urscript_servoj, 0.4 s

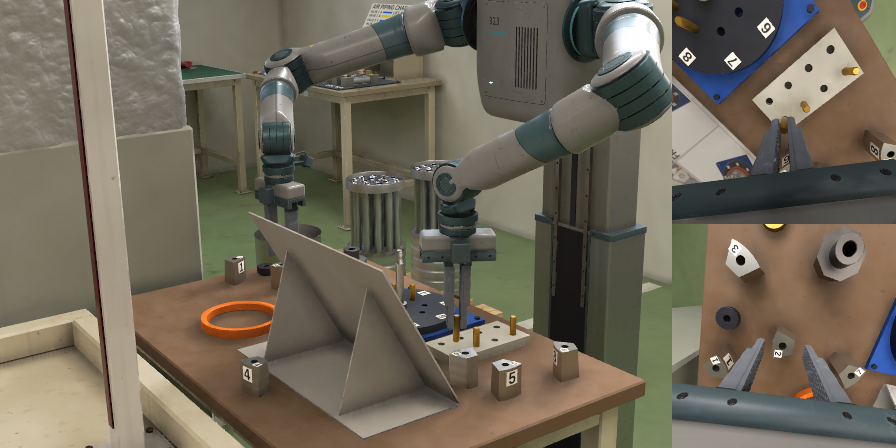R joints 68 46 -94 103 -110 75 -125, 559 -262 80, 0 0 -100, -9 100 0, 60. L joints 83 47 -119 114 -111 61 -48, 500 261 76, 1 0 -100, -85 52 -1, 11. Torso joints 885. Base. Camera 1532 1497 725, -51 -81 -28, -84 54 -3
servoj([1.1888, 0.8061, -1.6330, 1.7971, -1.9145, 1.3048, -2.1849]) # right
rq_move(135) # right
servoj([1.4549, 0.8127, -2.0810, 1.9856, -1.9297, 1.0662, -0.8316]) # left
rq_move(233) # left
set_torso([0.885])
set_base([0.000, 0.000, 0.0000])

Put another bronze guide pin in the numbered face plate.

servoj([1.5078, 0.6739, -2.0320, 2.1453, -1.9125, 1.1860, -0.5700]) # left
rq_move(241) # left
set_base([0.000, 0.000, 0.0003])
